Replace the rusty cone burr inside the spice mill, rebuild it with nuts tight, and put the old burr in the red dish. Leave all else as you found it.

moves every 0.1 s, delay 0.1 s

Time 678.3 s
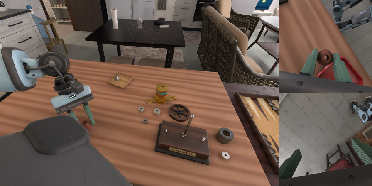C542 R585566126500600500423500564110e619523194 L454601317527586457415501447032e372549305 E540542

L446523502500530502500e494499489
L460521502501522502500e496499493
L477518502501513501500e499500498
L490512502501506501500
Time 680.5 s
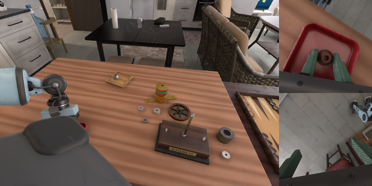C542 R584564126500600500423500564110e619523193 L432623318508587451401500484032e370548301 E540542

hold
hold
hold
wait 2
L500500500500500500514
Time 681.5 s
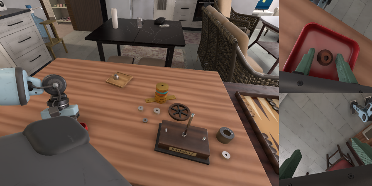C542 R584564125500600500423500564110e619523193 L432623317508587451401500484046e370548301 E540542

L500488500
L500479500
L500470500
L502470504499496500500
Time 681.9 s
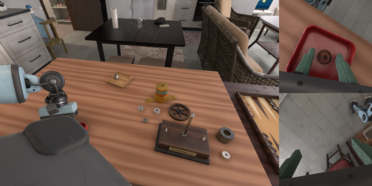C542 R584564125500600500423500564110e619523193 L432618318508587451401500484046e369548299 E540542

L506478512499489500500
L512486525500477500500e501505503
L518491540500464500500
L522494551500455499500
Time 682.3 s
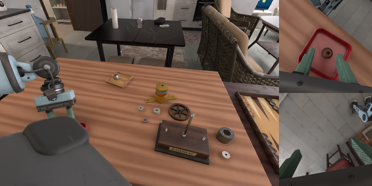C542 R584564126500600500423500564110e619523193 L435608323516587453406500467046e369549298 E540542

L523496556500451499500
L523497558500449499497e505502510
L522498559500449499500e506502510
L521498559501450500500e506500512
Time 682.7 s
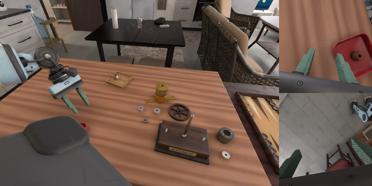C542 R584564126500600500423500564110e619523193 L445606346543587475450499413046e371549302 E540542

L519497558501451500500
L518498555501453499500
L515499551501456499500
L514498549501458500500
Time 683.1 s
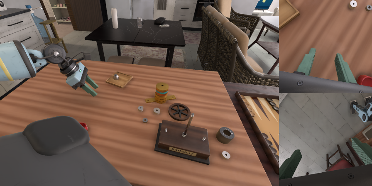C542 R584564125500600500423500564110e619523193 L453605371549587509520499402043e375548309 E540542

L513498548501459500500
L513499547501459500500
L512499547501458500500
L512500549500456500500
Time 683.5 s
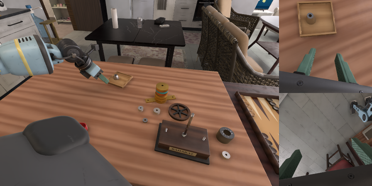C542 R584564125500600500423500564110e619523193 L459604392534587536573499432043e384547320 E540542

L512501550500454500500e548497538
L512504548501455500500e555497536
L510504543501460501500
L507511528500472501500
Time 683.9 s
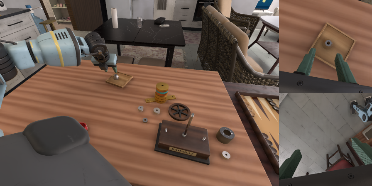C542 R584564125500600500423500564110e619523193 L464604413505587549600499491043e404547335 E540542

L504511515501484501500
L501507506
hold
L500501499500500500500
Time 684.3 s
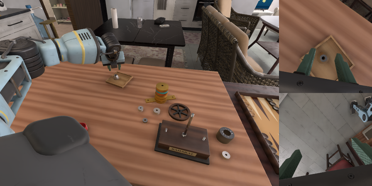C542 R584564125500600500423500564110e619523193 L467608421490587549598500520043e417549341 E540542

hold
L500502500
L500505498
L501510497
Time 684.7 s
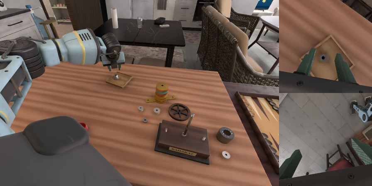C542 R584564126500600500423500564110e619523193 L467608421490587549598500520043e417549341 E540542

L501520498
L501526499
L500525500
L500518500
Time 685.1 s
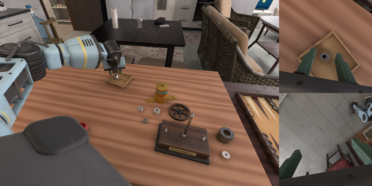C542 R584564126500600500423500564110e619523193 L467616420490587549598500520043e417551341 E540542

L500512500
L500508500
hold
hold
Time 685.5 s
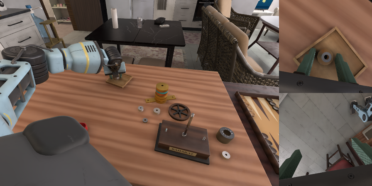C542 R584564126500600500423500564110e619523193 L467622420490587549598500520043e419554341 E540542

L500500500500500500460
L500500500500500500460
L500500500500500500464
hold
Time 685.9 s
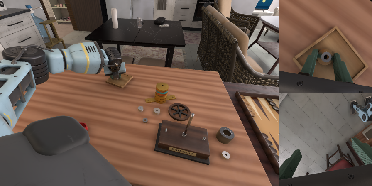C542 R584564126500600500423500564110e619523193 L467622420490587549598500520033e419554341 E540542

hold
hold
L500493500
L501484498
L509474489500503500500
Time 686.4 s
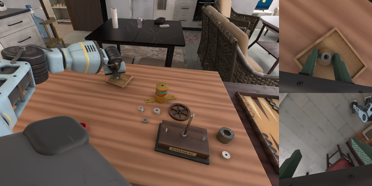C542 R584564125500600500423500564110e619523193 L467620420490587549598500520033e418553341 E540542

L517469476500507501500
L525469463500511500500e485486495
L532473454500513500500
L535478450500514500500
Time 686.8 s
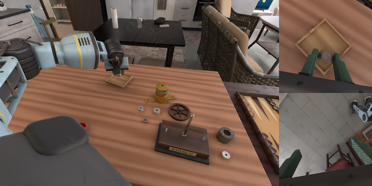C542 R584564125500600500423501564110e619523193 L475608408496586550600500508033e413549340 E540542

L536480449499515500500
L536482448499515500500
L537481447500515500500e505492502
L538481447500515500500e510491504
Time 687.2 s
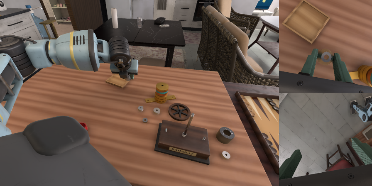C542 R584564125500600500423501564110e619523193 L490599385507586550599500486033e411546339 E540542

L538482447499515500500e515491506
L537483447499515500500
L536481447500515500500
L537480447500516500500
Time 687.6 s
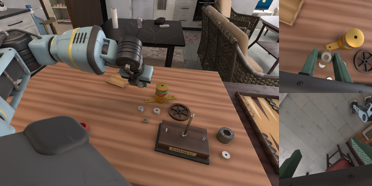C542 R584564126500600500423501564110e619523193 L506591362518586547593500464033e417543341 E540542

L537482447499515500500e532487508
L536482447499515500500e537486506
L536481447500515501500e542485505
L536481447500515500500e543485502
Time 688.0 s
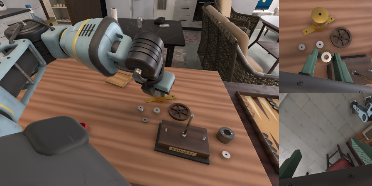C542 R584564125500600500423501564110e619523193 L521583339528587541583500444033e431538344 E540542

L535484447500515500500e546485499
L533487451500514500500e545489497
L530491457499512500500e541492495
L520500470499509500500e527496496
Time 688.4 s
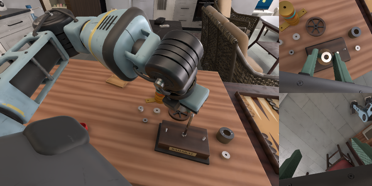C542 R584564126500600500423501564110e619523193 L536577317536587535569501427033e451532344 E540542

L511506484500505499500
L504505494500502499500
hold
hold
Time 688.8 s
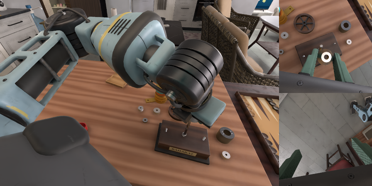C542 R584564125500600500423501564110e619523193 L540578311538587532564500423033e460531343 E540542

hold
L500500502
L501501504
L502501505
L502501505
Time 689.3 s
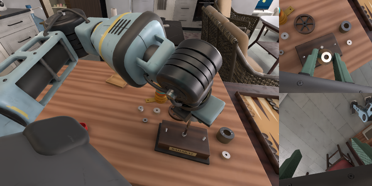C542 R584564125500600500423500564110e619523193 L540578312538587532564500423033e459532343 E540542

L502501505
L502501505
L502501505
L502501505
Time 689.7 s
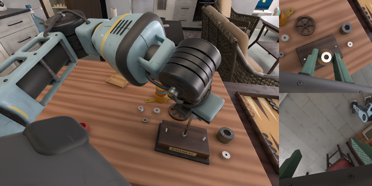C542 R584564125500600500423500564110e619523193 L541579314538587532564500423033e458532343 E540542

L502501505
L502501505
L502501504
L502502504
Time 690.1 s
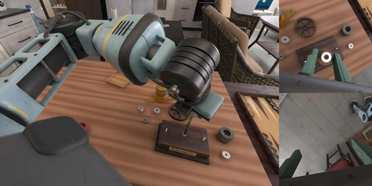C542 R584564125500600500423500564110e619523193 L542579316538587532564500423033e458533343 E540542

L501503503
L500504501
L500505500
L500505500
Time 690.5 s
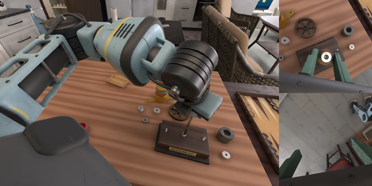C542 R584564125500600500423500564110e619523193 L543581317538587532564500423033e458534343 E540542

L500505500
L500505500
L500505500
L500505500
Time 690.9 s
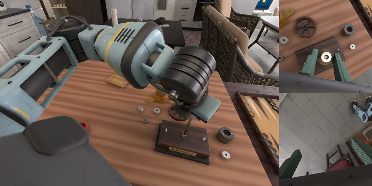C542 R584564125500600500423500564110e619523193 L543583317538587532564500423033e458536344 E540542

L500505500
L500505500
hold
hold
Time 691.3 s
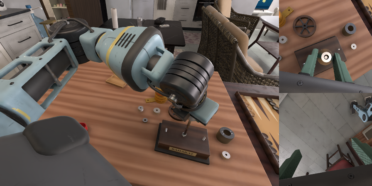C542 R584564125500600500423500564110e619523193 L543585317538587532564500423033e458537344 E540542

hold
L500506500
L500513500
L500524500e502510500
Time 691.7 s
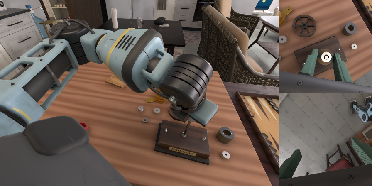C542 R584564125500600500423500564110e619523193 L543587317538587532564500423033e458538344 E540542

L500531500e501514501
L500535501e501518501
L500534501e502519500
L500525501
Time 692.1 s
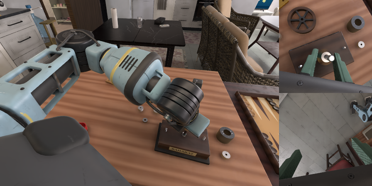C542 R584564125500600500423500564110e619523193 L542600317538587532564500423033e459544344 E540542

L500519501
L500514501
L500510501
L500505501
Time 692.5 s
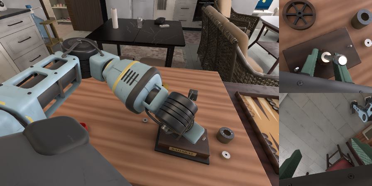C542 R584564125500600500423500564110e619523193 L542608317539587531564500423033e459549344 E540542

hold
hold
L500500500500500500500
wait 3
L500500500500500500511
hold
hold
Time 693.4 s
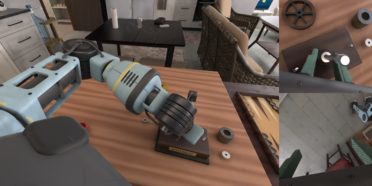C542 R584564125500600500423500564110e619523193 L542609317539587532564500423038e459550344 E540542

hold
L500498500
L500491500
L500479501
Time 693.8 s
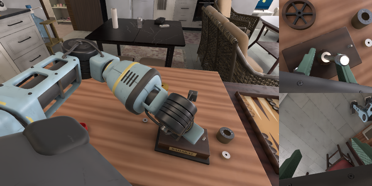C542 R584564125500600500423500564110e619523193 L542608317539587531564499423044e459550344 E540542

L500463501
L500452500e499472499
L501446499500499501500e501467498
L506447500500497501500e507469496
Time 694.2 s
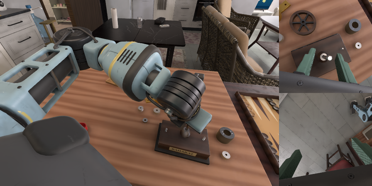C542 R584564125500600500423501564110e619523193 L543591317539587532564500423044e458542344 E540542

L516457501500494500500e516474493
L526474502500491500500e530484490
L537497504500487500500e541496488
L543519505500484500522
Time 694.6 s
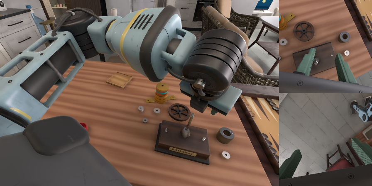C542 R584564126500600500423501564110e619522193 L551576318535587536572500430044e465531341 E540542

L544530506500483500500
L542536505500484500500
L540539505500484499500
L538540504500485499500
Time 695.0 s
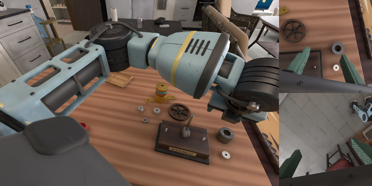C542 R584564126500600500423501564110e619523193 L570589320524587543587500450066e485537334 E540542

L536540504501487500500
L530537503501489500500
L519529502500493499500
L508518502500497499500
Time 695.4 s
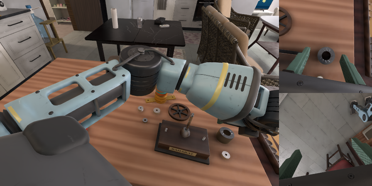C542 R584564126500600500423501564110e619523193 L583605321516587547594501467066e501547322 E540542

L502508501
L501503500
hold
hold
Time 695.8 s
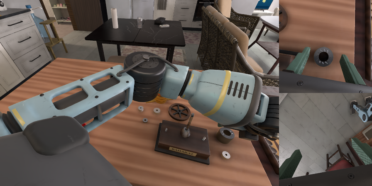C542 R584564126500600500423500564110e619523193 L585608321516587547595500468066e504550320 E540542

hold
L499506500
L499514500
L500523501
L501527501
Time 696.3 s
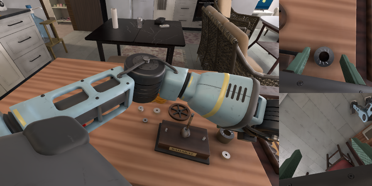C542 R584564126500600500423500564110e619523193 L585611321516587547595500468066e504551320 E540542

L500523500
L500515500
L500507499
L500502499
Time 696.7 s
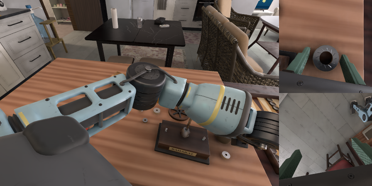C542 R584564126500600500423500564110e619523193 L585620321516587547595500468066e504556319 E540542

L500500500
L500500500500500500460
L500500500500499500460
L500500500500499500460
